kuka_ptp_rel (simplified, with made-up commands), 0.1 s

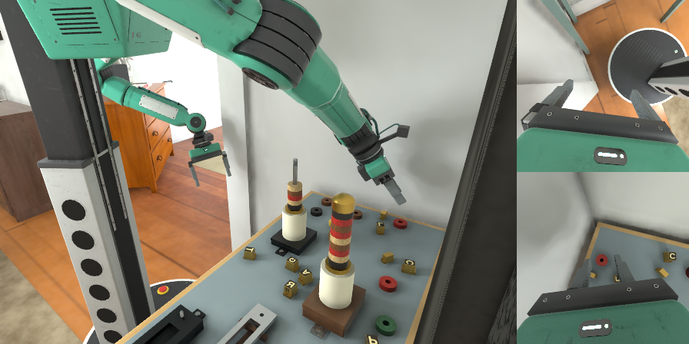R joints 64 7 -109 61 31 -53 -87, 716 -27 877, 59 -6 -80, -9 -100 1, 45. L joints -49 4 8 113 33 -51 97, 166 265 777, 29 -28 -92, -88 -46 -14, 110. Torso joints 861. Base. Camera 451 -747 1254, -11 91 -40, 99 10 -3

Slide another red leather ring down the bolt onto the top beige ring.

R: PTP_REL {A1 -1.07, A2 -1.73, A3 0.21, A4 -3.97, A5 0.25, A6 1.26, A7 -0.44}
